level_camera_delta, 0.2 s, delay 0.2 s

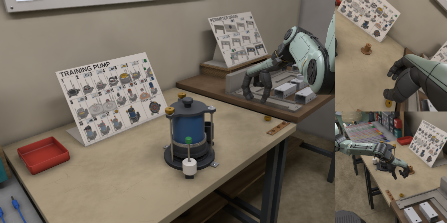R 324 398 995, -1 100 0, -63 0 78, 40, tips 19 27 149, 31 85 150, 8 86 150, -13 49 79. Base. Camera 516, -2 40 91, 100 6 0

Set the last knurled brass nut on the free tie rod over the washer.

R556539526501479499499t500500500i500500500m500500500r500500500 B500500500
